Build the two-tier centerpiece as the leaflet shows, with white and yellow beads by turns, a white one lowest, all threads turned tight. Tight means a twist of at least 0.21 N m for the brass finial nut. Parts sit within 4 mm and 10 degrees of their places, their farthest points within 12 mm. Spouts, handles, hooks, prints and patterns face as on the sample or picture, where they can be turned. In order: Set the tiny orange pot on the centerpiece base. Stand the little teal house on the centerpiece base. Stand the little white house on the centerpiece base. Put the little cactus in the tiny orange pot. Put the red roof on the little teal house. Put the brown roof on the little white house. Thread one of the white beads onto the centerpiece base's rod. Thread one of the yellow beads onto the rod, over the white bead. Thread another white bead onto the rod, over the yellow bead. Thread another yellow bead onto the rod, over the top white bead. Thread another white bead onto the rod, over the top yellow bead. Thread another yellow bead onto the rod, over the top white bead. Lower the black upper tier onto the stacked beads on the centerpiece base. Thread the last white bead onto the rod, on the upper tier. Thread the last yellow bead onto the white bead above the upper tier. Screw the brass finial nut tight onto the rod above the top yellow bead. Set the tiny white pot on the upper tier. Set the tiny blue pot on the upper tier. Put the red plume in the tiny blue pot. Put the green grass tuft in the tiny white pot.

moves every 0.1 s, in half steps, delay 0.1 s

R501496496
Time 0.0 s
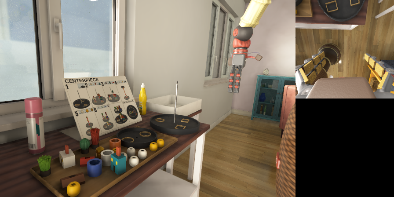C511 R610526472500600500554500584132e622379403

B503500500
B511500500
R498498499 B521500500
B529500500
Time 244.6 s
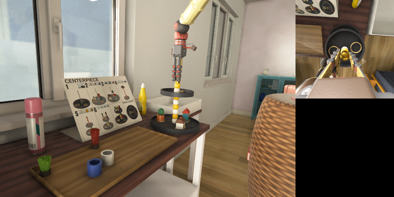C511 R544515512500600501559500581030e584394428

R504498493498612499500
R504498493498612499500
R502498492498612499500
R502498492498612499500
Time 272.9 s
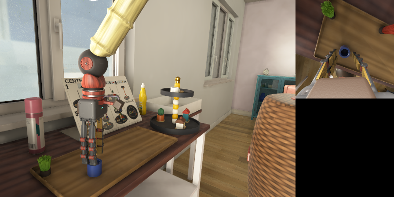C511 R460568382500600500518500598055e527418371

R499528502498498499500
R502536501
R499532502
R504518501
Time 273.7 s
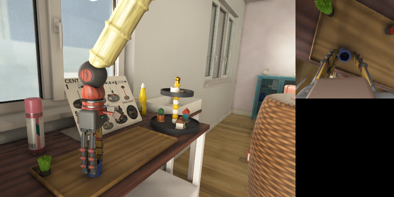C511 R460576382500600500518500598055e524424372

hold
hold
R504496501
hold
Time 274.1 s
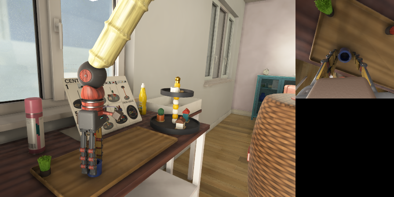C511 R460576382501600500518500598051e524424372

hold
hold
hold
hold
R502476501
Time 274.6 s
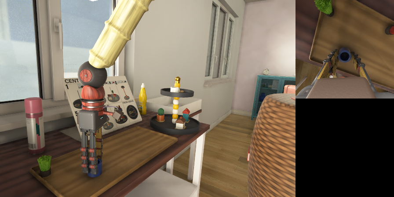C511 R460576382501600500518500598045e524424372

R503452503
R507424519499496502500
R517410536500492500500
R524406556500490500500
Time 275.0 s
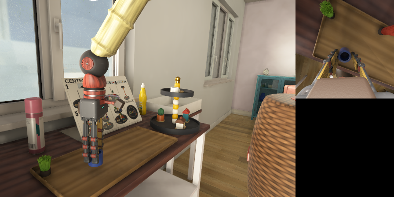C511 R461566384500600500516500599045e527417372

R530416572500486500500
R534428582501484498500
R535436586501482498500
R536442588501482498500
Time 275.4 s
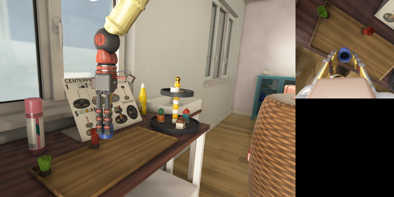C511 R467549400500600500505500600045e537405378

R538444591500480500500
R539444593502480501500
R539442593502480501500
R539444593501480498500
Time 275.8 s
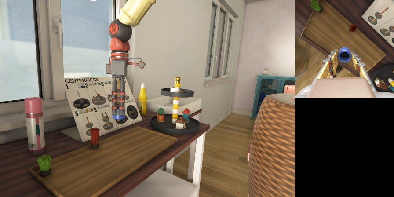C511 R474539416500600499492501600045e545398387

R540446591501482498500
R540446591502482501500
R542442590502480501500
R547444587501480498500
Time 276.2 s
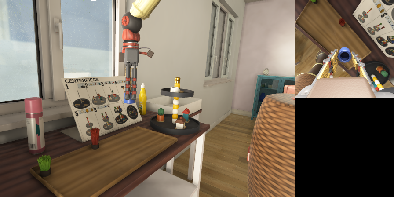C511 R483527438499600500477500597045e553393394

R549444588501480498500
R549444588502480501500
R550444586502482501500
R552446582500482500500
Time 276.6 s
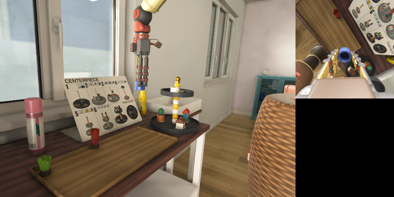C511 R492517454500600500464500593045e561389400

R554444583500480500500
R557444581502480499500
R557446580502480499500
R558444578500482500500
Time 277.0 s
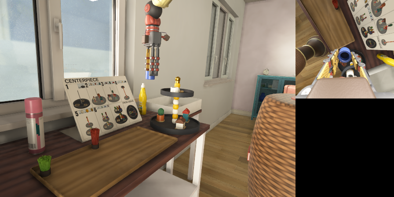C511 R503506472500600500451500587045e569386406

R560444576500482500500
R565446575502480501500
R565444573502480499500
R566446571501480498500
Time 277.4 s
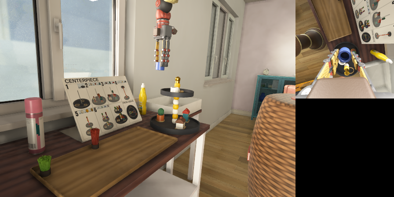C511 R518494491499600499438500578045e576385411

R565446573501480498500
R567458574502480501500
R569468576502480501500
R571494575500480500500
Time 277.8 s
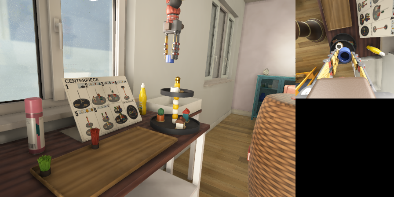C511 R532484507500600500427500568045e582385417

R570518572502480499500
R558552561502484499500
R544576545502488501500
R530596529502492501500
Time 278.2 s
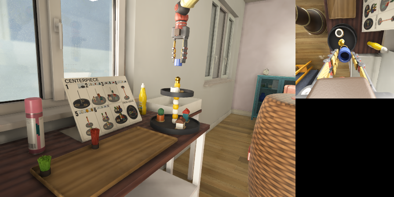C511 R546491522500600499418500558045e586391427

R520602518502494499500
R511604507502496499500
R506602502
R503580497
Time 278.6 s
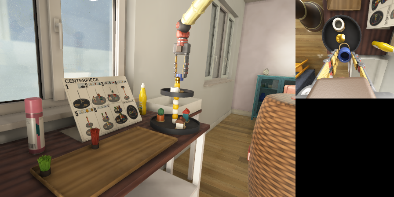C511 R549513526500600499416501554045e586401435

R501554496
R499522496
R500506494
hold
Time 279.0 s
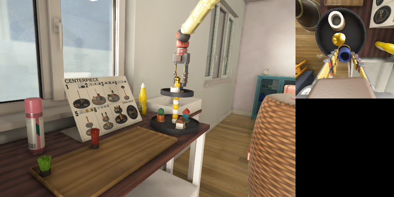C511 R550524526500600500416500554045e585406439

R501496496
hold
hold
hold
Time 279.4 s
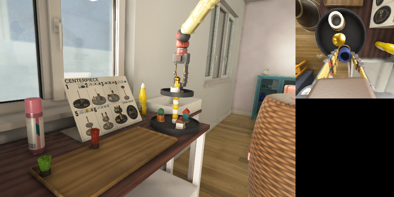C511 R550524526500600500416500554045e585406439

R500494494
hold
hold
hold
hold
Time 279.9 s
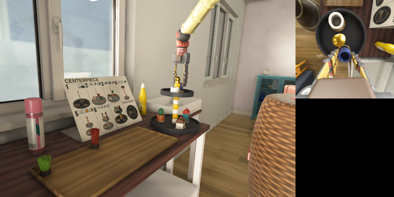C511 R549524526500600500416500554045e584406438

R503506497
R503514495
R502518494
R501514496
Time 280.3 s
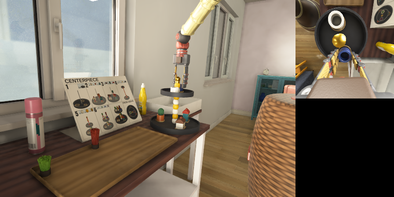C511 R550526526500600500416500554045e584407439

hold
R501498496
hold
hold
R501500496500500500510
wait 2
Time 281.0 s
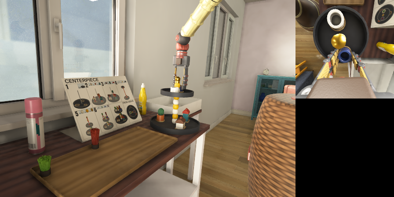C511 R550528526500600500416500554045e584408439

hold
hold
hold
hold
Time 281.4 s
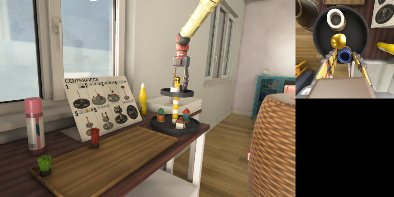C511 R550529525500600500416500554056e584408439

R501494496
hold
hold
R501476498
R501454496500500500488
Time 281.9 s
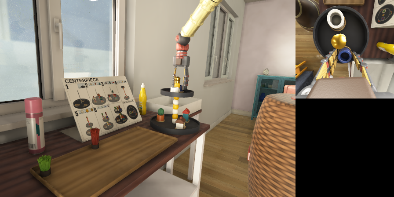C511 R550528525500600500416500554055e584408439

R499428496
R497416489
R483410471500502500500
R470418449500504500500
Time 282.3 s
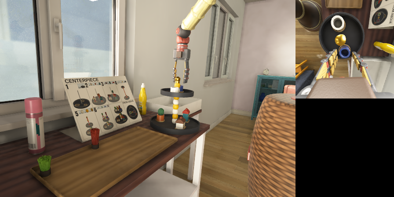C511 R549516525500600500416500554054e585402436

R456444426500506500500
R445470413498508499500
R440494405498508499500
R440508407500508500500
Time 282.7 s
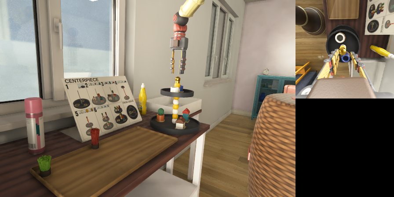C511 R540504511500600500418500558043e583391424

R444518406498508499500
R444520408498508499500
R441522410499510502500
R437522411499510502500
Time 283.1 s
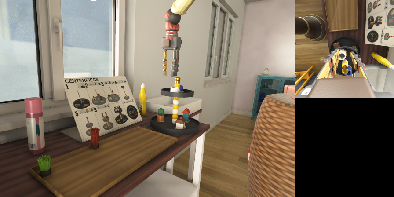C511 R529507495501600500422500562043e578387415

R435522412498508501500
R432524415498508499500
R431524419500508500500
R428524421499508502500
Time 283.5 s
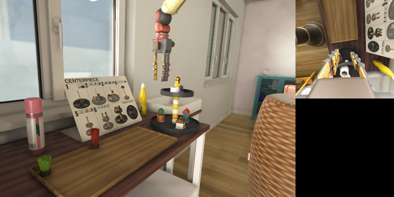C511 R513513474501600500427500568043e572387408

R425522424499508502500
R423522425499508502500
R419522431499508502500
R418524435498508501500
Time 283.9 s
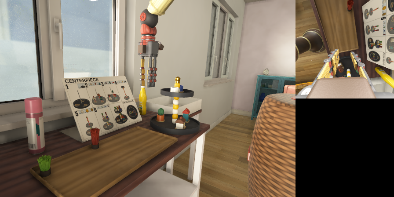C511 R497519458500600501431500572043e563389402

R416524436498508501500
R415524440499508502500
R415524440499508502500
R416528442499508502500
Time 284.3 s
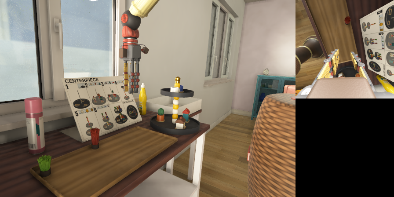C511 R478524445501600500435500576043e552395398

R417534445499508502500
R421544448499508502500
R428558452499508502500
R439570459499506502500
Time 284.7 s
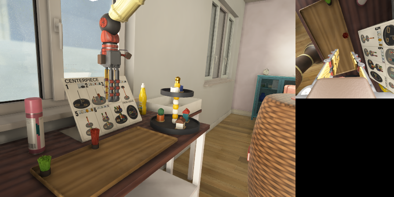C511 R460532433501600500440501580043e539405394

R454582469499504502500
R470588482
R488576493
R498552499
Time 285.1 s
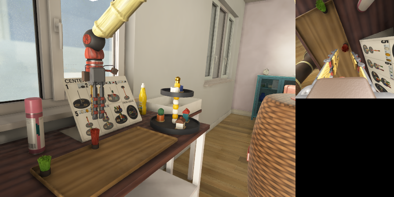C511 R449547426501600500443501582043e528420393

R504524501
hold
hold
hold
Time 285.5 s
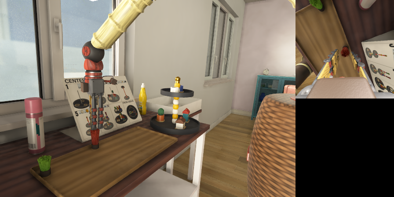C511 R448558425500600500443501582043e526425393

hold
hold
R503496503
R505496505
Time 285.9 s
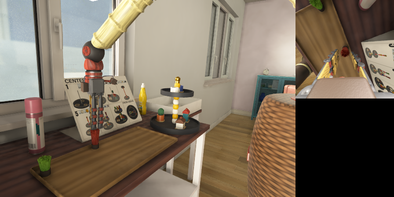C511 R448558425500600500443500582043e526425393

hold
R504496501
hold
hold
R502510499
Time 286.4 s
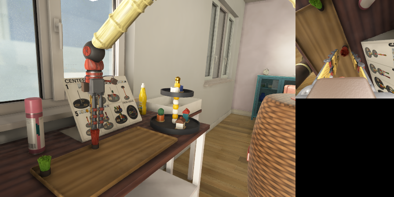C511 R448558426500600500443500582043e527425394

R502524499
R502536499500502500500
R502536501
R504538501
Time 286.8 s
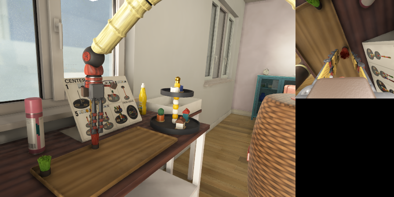C511 R448564426500600500443501582043e525428394

R504536501
R504536499
R502528501
R502516501
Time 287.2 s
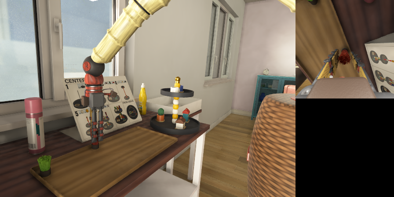C511 R448572426500600500443501582043e523434395

hold
R504496499
R504496499502500501488
hold
